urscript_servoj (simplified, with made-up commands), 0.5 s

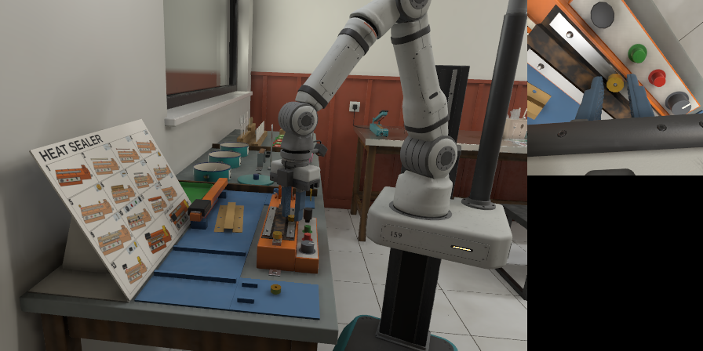R joints 39 17 125 0 38 -23, 378 -259 878, 0 0 -100, 28 96 0, 27. Torso joints 428. Base. Camera 1154 49 1201, -86 -43 -27, -45 89 3
servoj([0.6829, 0.2959, 2.1855, 0.0000, 0.6593, -0.4009])
rq_move(193)
set_torso([0.428])
set_base([0.000, 0.000, 0.0000])

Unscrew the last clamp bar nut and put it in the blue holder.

servoj([0.6848, 0.2943, 2.1890, 0.0068, 0.6550, 0.7246])
set_base([0.000, 0.000, -0.0001])
